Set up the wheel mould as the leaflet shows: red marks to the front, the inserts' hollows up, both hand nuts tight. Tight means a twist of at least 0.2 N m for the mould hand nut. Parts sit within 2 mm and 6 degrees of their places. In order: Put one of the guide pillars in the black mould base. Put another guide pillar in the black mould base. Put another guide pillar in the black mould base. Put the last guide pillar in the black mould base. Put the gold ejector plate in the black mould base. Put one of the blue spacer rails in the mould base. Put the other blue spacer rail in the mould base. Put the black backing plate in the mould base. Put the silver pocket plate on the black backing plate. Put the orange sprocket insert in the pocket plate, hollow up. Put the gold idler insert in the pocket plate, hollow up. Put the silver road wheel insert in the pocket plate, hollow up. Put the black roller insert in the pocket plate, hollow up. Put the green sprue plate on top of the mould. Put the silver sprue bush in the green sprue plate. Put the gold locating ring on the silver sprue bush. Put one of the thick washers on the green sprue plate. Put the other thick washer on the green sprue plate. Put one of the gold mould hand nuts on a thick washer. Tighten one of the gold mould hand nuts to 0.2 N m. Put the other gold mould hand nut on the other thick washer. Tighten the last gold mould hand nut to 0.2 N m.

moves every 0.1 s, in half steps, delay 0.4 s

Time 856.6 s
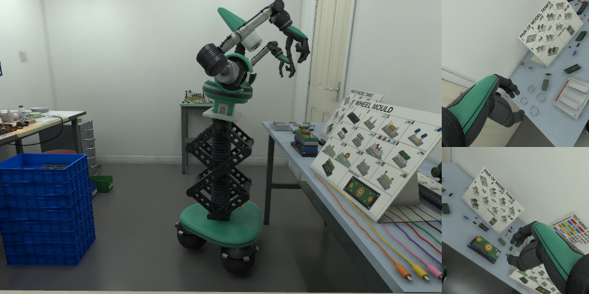C516 R583496569500600500599500510024t515527625i523566626m506567625r490540566l479539559e495498542 L610516739501600500409501541036t515479624i524428625m506427626r490460566l479461560e535517793

B499525565
B498525565
B498523559
B499519549
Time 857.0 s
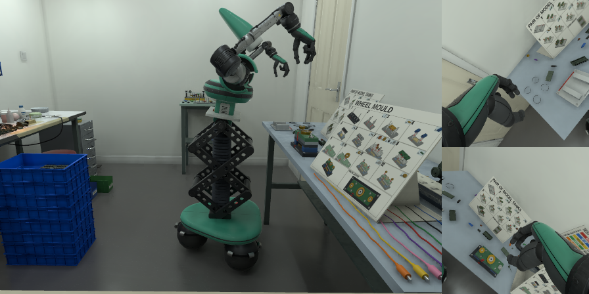C516 R597496587500600501597499524024t515527625i523566626m506567625r490540566l479539559e514498549 L600516760501600500404500528036t515479624i524428625m506427626r490460566l479461560e519517802

B500513534
B500506517
B501504512
B503508521
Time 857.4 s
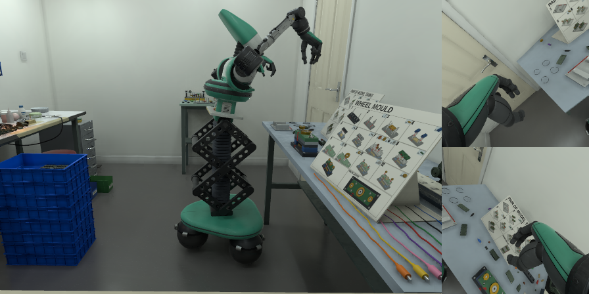C516 R610496613500600500591500541024t515527625i523566626m506567625r490540566l479539559e535498560 L583516783501600500401501511036t515479624i524428625m506427626r490460566l479461560e495517811

B505515537
B506520551
B507524561
B508526566
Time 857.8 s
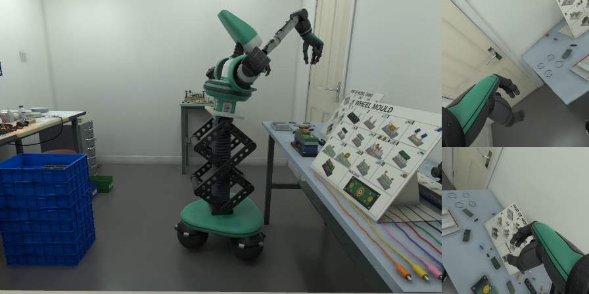C516 R615496620500600501589499546024t515527625i523566626m506567625r490540566l479539559e542498565 L577515788501600501400501505036t515479624i524428625m506427626r490460566l479461560e488517813

B508525565
B506522558
B505517546
B504511531
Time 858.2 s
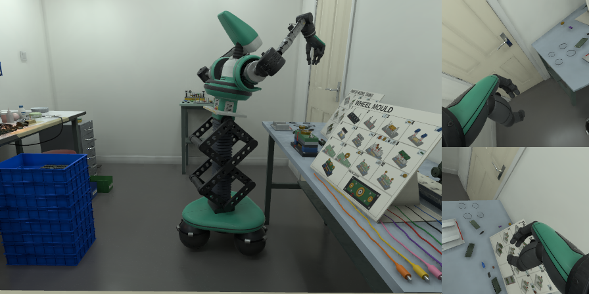C516 R625496651500600501579500561024t515527625i523566626m506567625r490540566l479539559e564498582 L559516810500600500401500487036t515479624i524428625m506427626r490460566l479461560e467517817

hold
hold
hold
hold
